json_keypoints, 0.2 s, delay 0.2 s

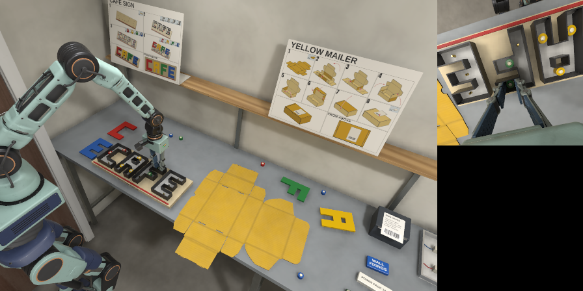R 491 -173 828, -1 0 -100, 0 100 0, 25. Base. Camera -151 -836 1760, 66 36 -66, 52 -85 5
{"arm": {"points": [492.2, -173.0, 948.4, 491.5, -195.4, 828.4, 491.3, -150.8, 828.4]}, "base": [0.0, 0.0, 0.000]}

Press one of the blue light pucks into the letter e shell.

{"arm": {"points": [492.3, -172.6, 951.6, 491.8, -199.4, 831.6, 491.5, -145.7, 831.6]}, "base": [-0.1, 0.2, 0.000]}
